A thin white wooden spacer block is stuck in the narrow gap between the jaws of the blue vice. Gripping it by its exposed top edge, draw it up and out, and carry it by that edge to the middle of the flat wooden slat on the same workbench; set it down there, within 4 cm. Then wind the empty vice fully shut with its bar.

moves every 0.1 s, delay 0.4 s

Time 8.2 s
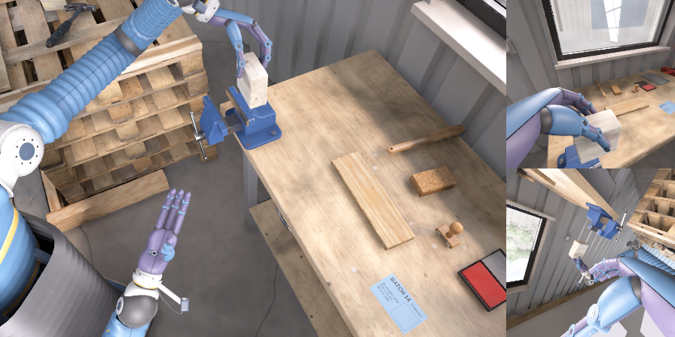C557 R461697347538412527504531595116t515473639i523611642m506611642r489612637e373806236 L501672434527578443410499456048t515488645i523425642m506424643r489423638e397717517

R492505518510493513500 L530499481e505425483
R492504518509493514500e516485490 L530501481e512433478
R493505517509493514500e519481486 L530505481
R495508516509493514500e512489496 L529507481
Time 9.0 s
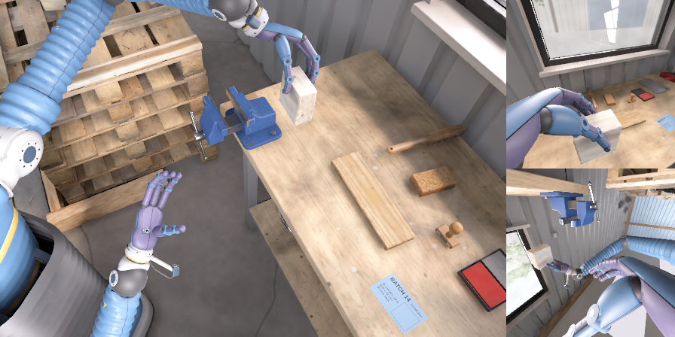C557 R459705361567427513478497597116t515473639i523611642m506611642r489612637e380800234 L528671418527578443410499456048t515488645i523425642m506424643r489423638e395666513

R494507517508494515500e502505514 L525518483
R494509518508494515500e502505514 L524521484
R495508518508495515500e502503514 L523521485
R494508519507495516500e503503515 L523522486
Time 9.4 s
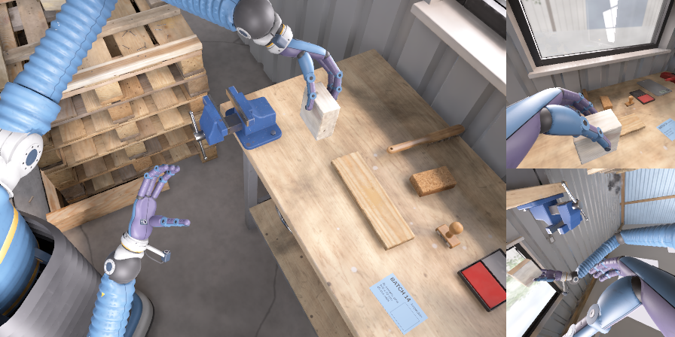C557 R458711368581442512471479593116t515473639i523611642m506611642r489612637e384798237 L541676411527578443410499456048t516487645i523425642m506424643r489423638e402654505

R494509519506495517500e503503515 L521523486
R495510519506496517500e503503516 L521525486
R495510520506497517500e504502517 L521524486
R495510521506497517500e505502519 L521524487
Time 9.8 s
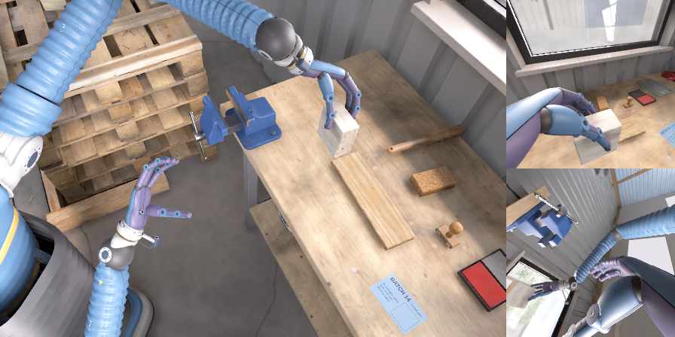C557 R457715376591460513471461587116t515473639i523611642m506611642r489612637e387799244 L552685405527578443410499456048t516487645i523425642m506424643r489423638e411648497

R495511522505498517500e505502521 L520525487
R495512524504499518500e504502524 L520524487
R494512525504500518500e508497523 L520524487
R494513525503501518500e518487518 L520524486
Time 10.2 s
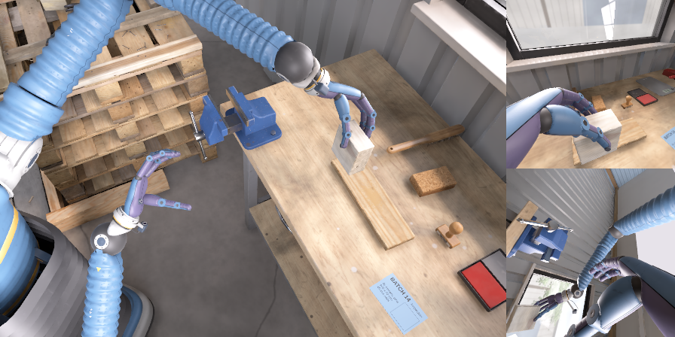C557 R456721384597483516477446581116t515473639i523611642m506611642r489612637e389799252 L563696399527578443410499456048t516487645i523425642m506424643r489423638e420645489

R495513525502502517500e523481516 L519523487
R496512524501503515500e523480515 L516520489
R495511522500502510500e521479508 L512514492
R495510518499500505500e519480499 L507509495
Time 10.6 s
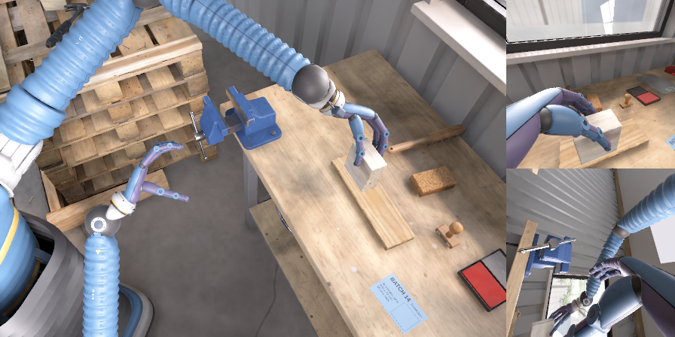C557 R454727395598508517492436577116t515473639i523611642m506611642r489612637e392800264 L572707393527578443410499456048t516487645i523425642m506424643r489423638e429645480

R497506509e512487493 L502503497
R498502503e504495492 Lt501465499i498524493r501507499
hold
hold
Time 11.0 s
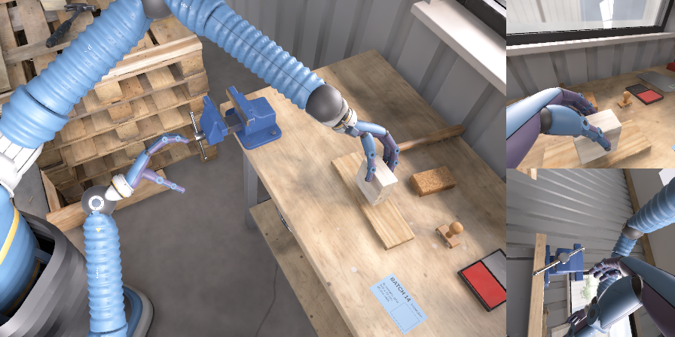C557 R453734405595528514508435575116t515473639i523611642m506611642r489612637e402792273 L580717388527577443410499456048t516487645i523425642m506424643r489424638e437646472

hold
hold
R498500499 L498499500
hold
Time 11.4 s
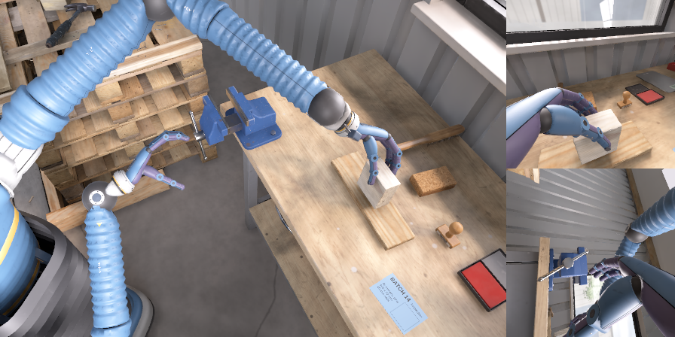C557 R452736408595529514508435576116t515473639i523611642m506611642r489612637e405788273 L582718388528577443410500456047t515487645i523425642m506424643r490423638e438647471

hold
hold
L498503500
L498508500
